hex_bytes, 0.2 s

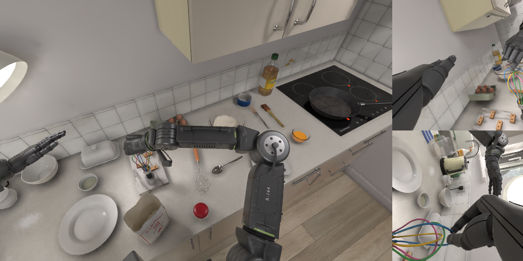R -240 557 400, -31 81 50, -94 -17 -30, 0, tips 12 31 105, 14 45 106, 5 37 60, -8 34 53, -18 33 49. L -465 514 338, 53 80 28, -26 47 -84, 25, tips 46 -87 63, 23 -121 81, 3 -129 86, -15 -122 82, -33 -101 75. Base. Camera 836, -3 75 66, 100 4 0

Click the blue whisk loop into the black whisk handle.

800800800800800800F937FE7CB8027F9834802800800800800800800800800800800800800800800800B18800800800800800800800800800800800800800800800800800800
